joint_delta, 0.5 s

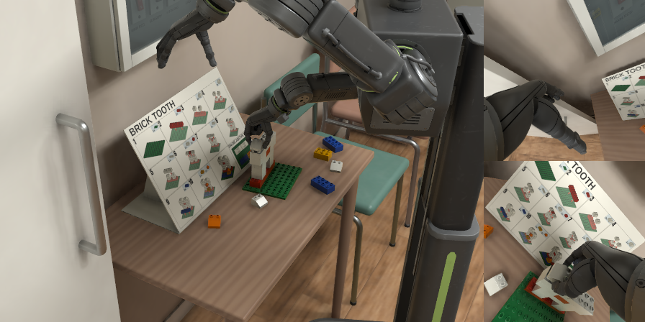R joints -24 34 -12 132 -4 -73 50, 347 -255 142, 0 0 -100, 95 -30 0, 17, tips 13 19 104, 12 60 105, 5 38 56, -8 35 50, -18 34 45. L joints 138 28 -116 117 90 -68 86, 472 53 518, 0 0 -100, -100 0 0, 81, tips 13 10 103, 18 -89 104, 3 -90 105, -11 -90 102, -24 -88 86. Torso joints 813. Base. Camera 258 1225 1058, 7 -83 -55, -100 -9 0

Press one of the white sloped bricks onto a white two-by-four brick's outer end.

R501499496490495510498485t501505499i501496499m500500500r500500500l500500500 B500500500
